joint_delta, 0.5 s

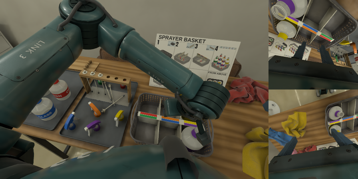R joints -18 123 23 120 -61 76 -142, 363 -314 1119, 0 0 -100, 0 100 0, 110. L joints 99 -2 -107 106 -107 88 -50, 381 -50 988, 43 15 -89, -33 94 0, 46. Torso joints 450. Base. Head 15 48. Camera 106 20 1377, 65 17 -74, 26 -97 0

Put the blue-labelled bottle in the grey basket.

R500501500500500500500500 L515778487642537475490500 B500500500
